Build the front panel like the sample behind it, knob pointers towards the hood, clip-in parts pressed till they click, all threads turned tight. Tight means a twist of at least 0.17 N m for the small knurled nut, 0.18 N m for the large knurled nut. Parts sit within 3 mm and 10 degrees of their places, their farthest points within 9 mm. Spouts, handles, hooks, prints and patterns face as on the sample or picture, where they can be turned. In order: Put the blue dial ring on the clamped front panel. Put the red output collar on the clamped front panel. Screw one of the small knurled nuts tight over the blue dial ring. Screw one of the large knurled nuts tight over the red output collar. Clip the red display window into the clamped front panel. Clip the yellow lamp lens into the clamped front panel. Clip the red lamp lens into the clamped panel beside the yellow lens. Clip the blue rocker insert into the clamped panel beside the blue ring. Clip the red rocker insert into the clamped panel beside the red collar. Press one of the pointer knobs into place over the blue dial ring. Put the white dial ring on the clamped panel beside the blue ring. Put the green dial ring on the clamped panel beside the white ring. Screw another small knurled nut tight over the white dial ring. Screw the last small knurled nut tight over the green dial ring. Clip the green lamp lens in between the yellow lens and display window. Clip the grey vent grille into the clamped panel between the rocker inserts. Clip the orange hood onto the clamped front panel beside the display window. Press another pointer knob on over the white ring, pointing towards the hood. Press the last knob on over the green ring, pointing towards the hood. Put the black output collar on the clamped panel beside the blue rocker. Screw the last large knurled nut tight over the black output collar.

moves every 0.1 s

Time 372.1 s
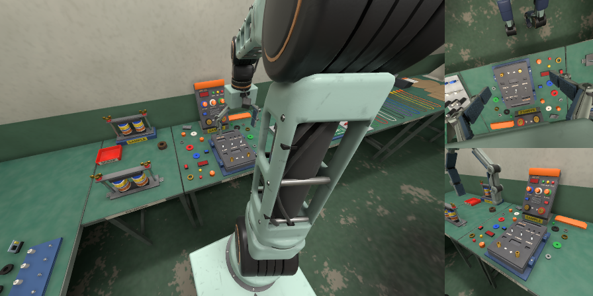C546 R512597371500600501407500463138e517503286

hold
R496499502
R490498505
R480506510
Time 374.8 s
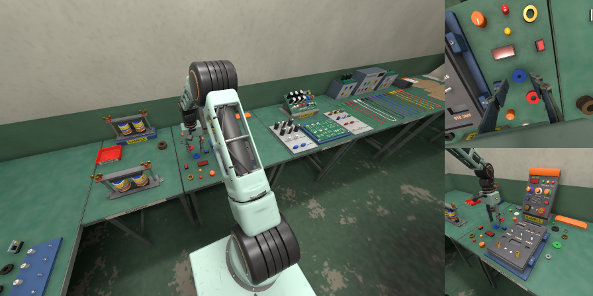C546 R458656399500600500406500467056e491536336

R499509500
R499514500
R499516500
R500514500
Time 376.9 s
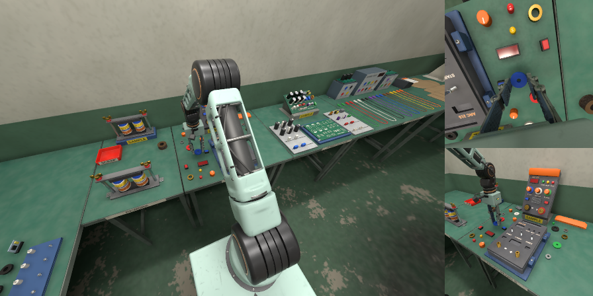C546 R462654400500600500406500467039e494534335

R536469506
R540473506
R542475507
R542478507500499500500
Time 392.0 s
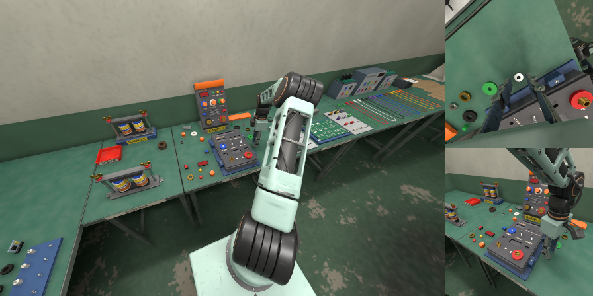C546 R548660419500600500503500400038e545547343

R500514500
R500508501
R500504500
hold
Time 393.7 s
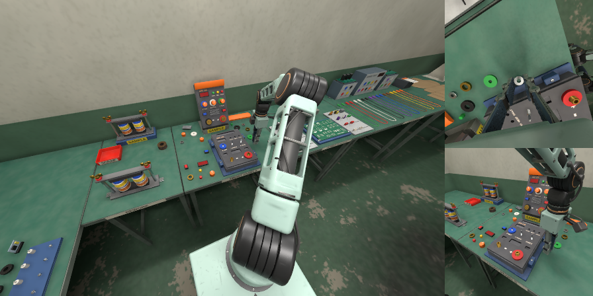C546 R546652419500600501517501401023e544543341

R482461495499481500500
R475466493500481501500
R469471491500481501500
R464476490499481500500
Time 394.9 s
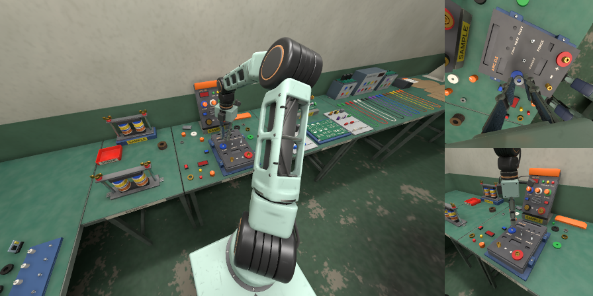C546 R500636406500600500586500448023e530528332

R487515497500492501500
R496510499
R499504499500499500500
R501501500
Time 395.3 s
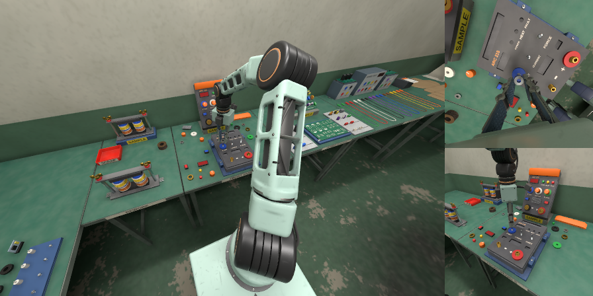C546 R498640405500600500588500453023e529529334

hold
hold
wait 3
R500502500
R500505501
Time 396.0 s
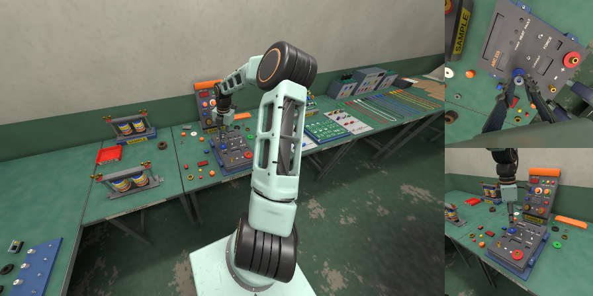C546 R498640405500600500588500453023e529530334

R500507500
R500508500
R500509500
R500510500
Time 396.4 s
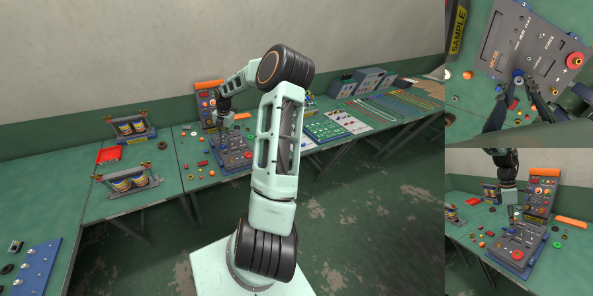C546 R498644405500600500588500453023e529531336

R500509500
R500508500
hold
hold
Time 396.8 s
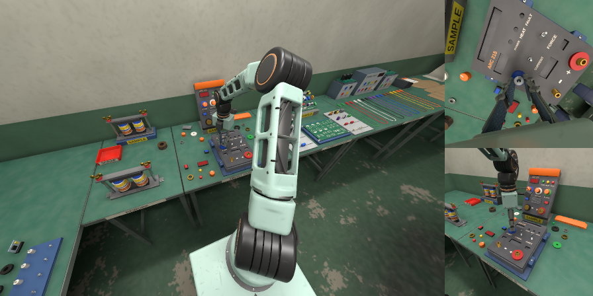C546 R498647405500600500588500453023e529532337

R500501500500521500500
R500501500500543500500
R500501500500551499500
R500501500500554499500
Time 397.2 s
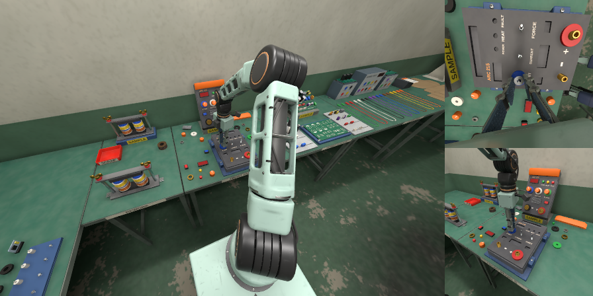C546 R498647405500600500553500415023e525531336

R500502500500554499500
R501502500499554499500
R501502500499555499500
R501502500499555499500
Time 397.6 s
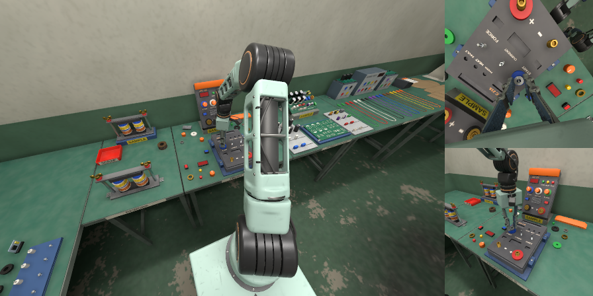C546 R498647405499600500473500404023e518529335

R501502500499554499500
R501502500499554499500
R501502500499555499500e486500499
R501502500500554499500
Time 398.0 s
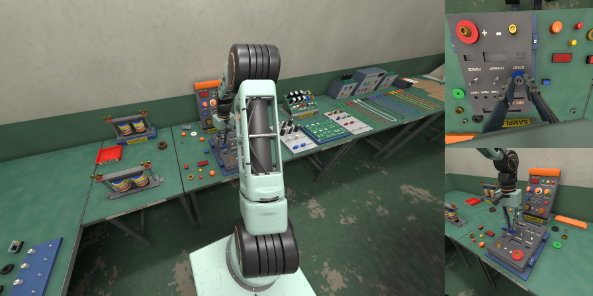C546 R498647405499600500411499455023e511528334

R501502500500555499500
R501502500499554499500
R501502500499554499500
R501502500499555498500
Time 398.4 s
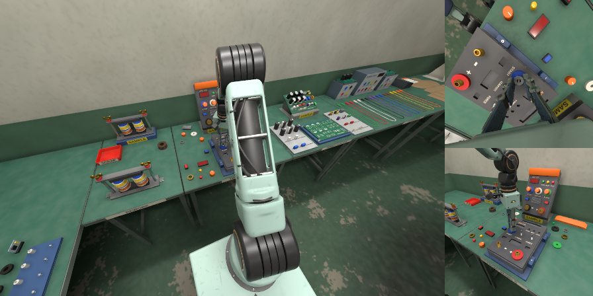C546 R498647405499600500407499536023e504528333

R501502500500554498500
R501502500500554498500
R501502500500555499500
R502502500499555499500
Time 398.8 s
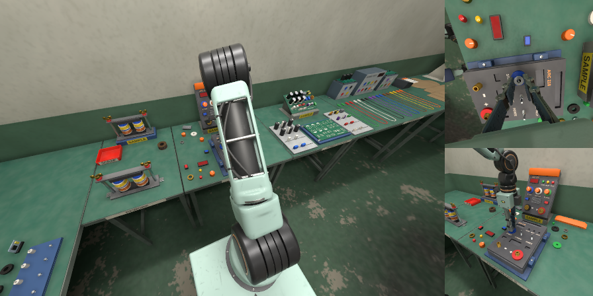C546 R498647405499600501464499593023e497529332

R502502500499554499500
R502502500499555498500
R501502500500554498500
R502502500500555498500
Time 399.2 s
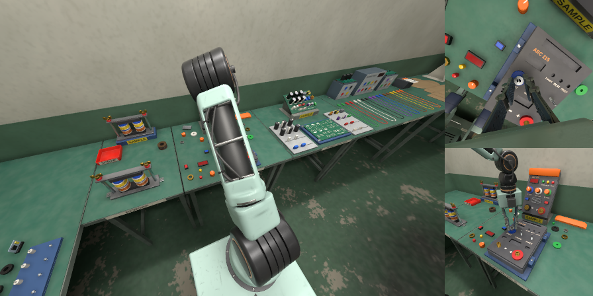C546 R498647405499600500545500590023e489532331

R502501500500554499500
R502501501500554499500
R502501501500553499500
R502501501500548498500
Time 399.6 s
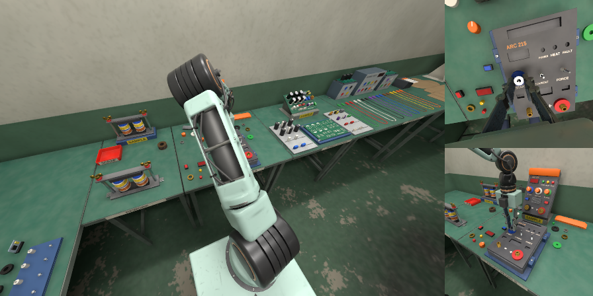C546 R498647405499600500596501529023e482535331

R502501501500529499500
R502501501500510499500
hold
R502501501500500499500
hold
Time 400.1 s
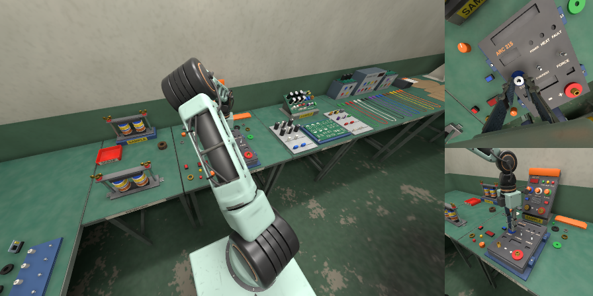C546 R497647405499600500600501503023e480536331

R502501501500499499510
R502501501500497499500
R501501500500492500500
R500500499500476500500
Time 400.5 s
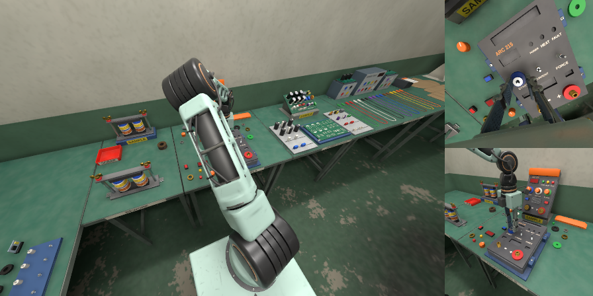C546 R498647406500600500600500508033e480536331

R500500499500459500500
R500500500500450500500
R500500500500447501500
R500500500500446501500
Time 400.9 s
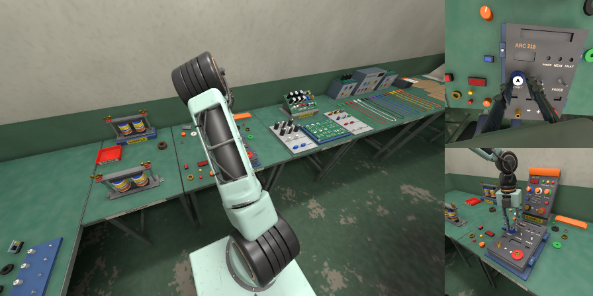C546 R498647405500600500570500571033e486533331

R500500500500446500500
R499500500500445500500
R500500500500446501500
R500499500499446501500
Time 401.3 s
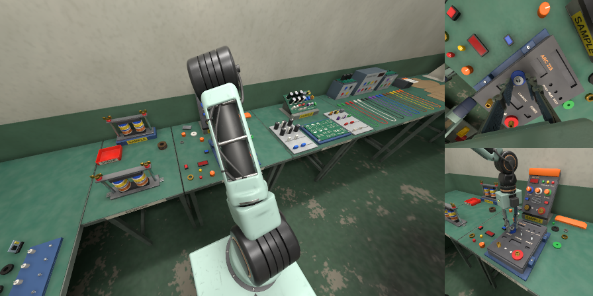C546 R498647405500600501495499600033e493530332

R500500500499446501500
R499500500500445501500
R500500500500446501500
R500499500500446501500
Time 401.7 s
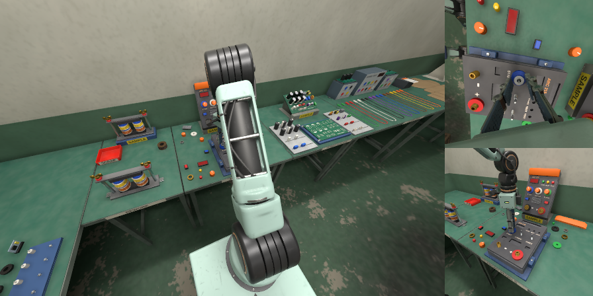C546 R498647405500600500423500563033e501529333

R500500500500446501500
R500500500500445501500
R500500500500445501500
R500500500500445501500
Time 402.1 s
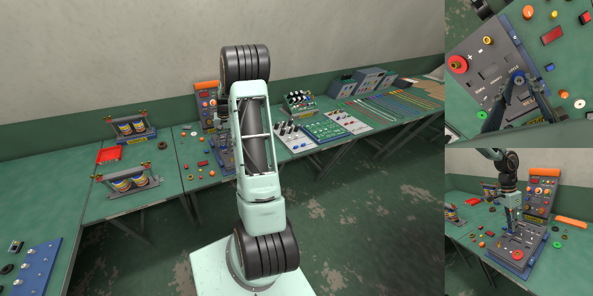C546 R498647405500600500401500485033e508529334

R500500500500446500500
R500500500500446500500
R499500500500445501500
R500500500500445501500
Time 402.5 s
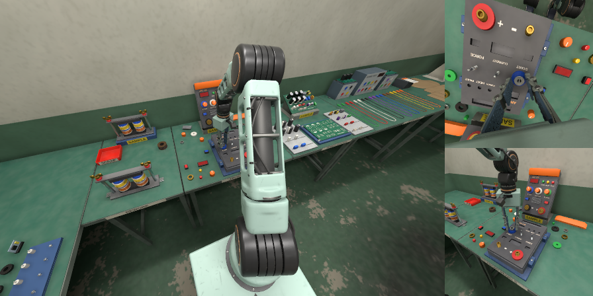C546 R498647405500600500445500417033e515529335

R500500500500446501500
R500500500500446501500
R500499500500446501500
R500499500500446501500
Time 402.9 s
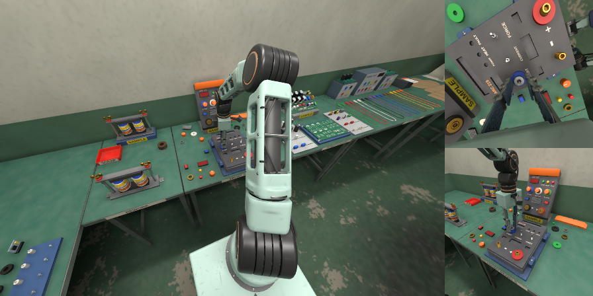C546 R498647405500600500523500403033e522530336

R500500500500445501500
R500500500500446501500
R499500500501445501500
R500500500501446501500
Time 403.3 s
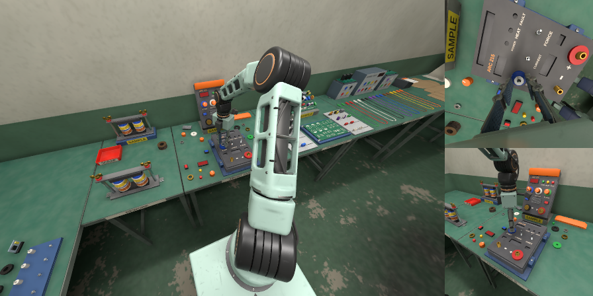C546 R498647405500600500588500453033e529532337

R500500500500447501500
R500500500500447500500
R500500500500454500500
R499499500500472501500
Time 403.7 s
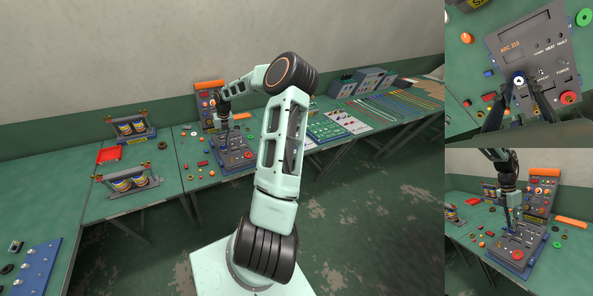C546 R498647405500600500596500527033e536536338

R500500500
R500500500500499500500
hold
R500500500500501500482
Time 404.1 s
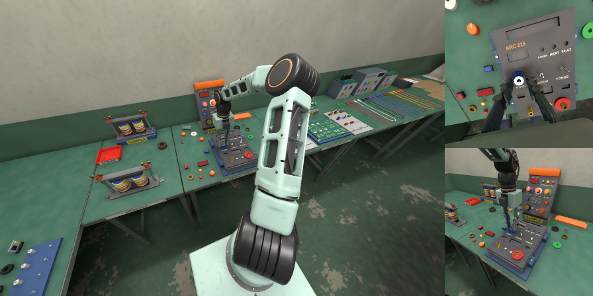C546 R498647405500600500593500536033e537536338

R500500500500503500500
R500500500500507500500
R500500500500523500500
R500501500500541499500e491495498
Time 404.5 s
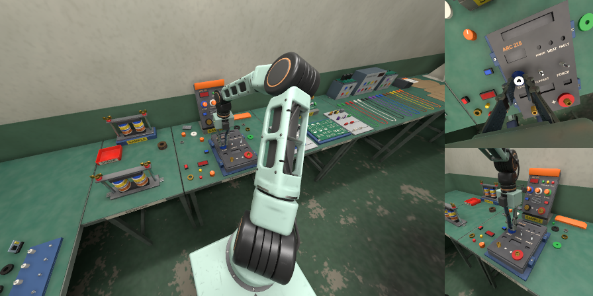C546 R498647405500600500597500526023e535535338

R500501500500550499500
R500501500500553499500
R500501500499554499500
R500501500499555499500
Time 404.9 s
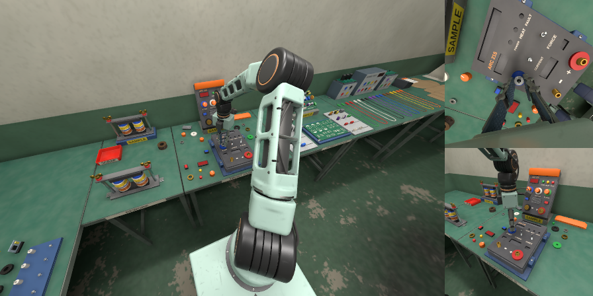C546 R498647406500600500582500443023e529532337

R500501500500554499500
R500501500500554499500
R500501500499554499500
R500501500499554499500
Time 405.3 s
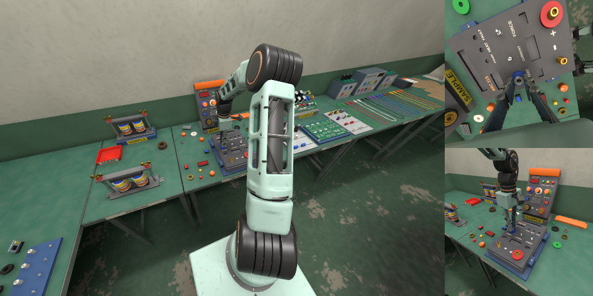C546 R498647405499600500514500401023e522530336

R500501500499555499500
R500501500499554499500
R500501500499554499500
R500501500500555499490
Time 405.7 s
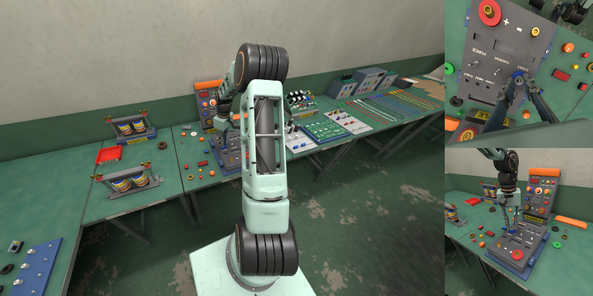C546 R498647405500600500436500423023e515529335

R500502500500555499500
R501502501500554499500
R501502501500555499500
R501502501500554499500
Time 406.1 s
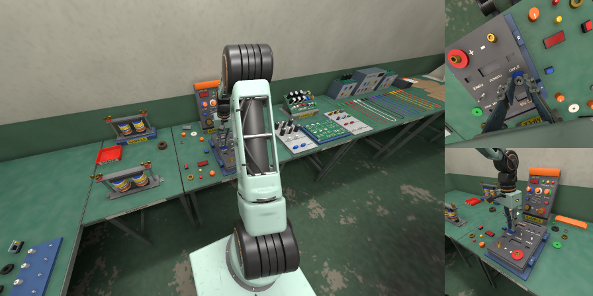C546 R498647405499600500400499496023e508528334

R501502501499554498500
R501502501499555498500
R501502501500555498500
R502502501500554498500
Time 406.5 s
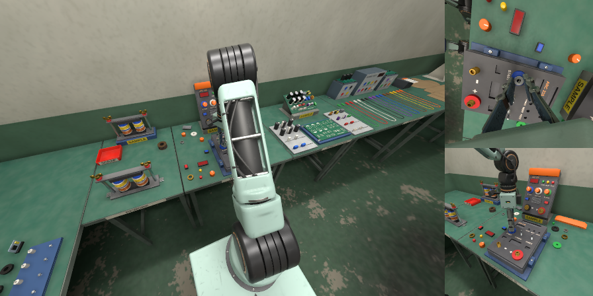C546 R497647405499600500430499571023e500529333

R502502501500554498500
R502502501500554498500
R502502500500555499500
R502502500500555499500
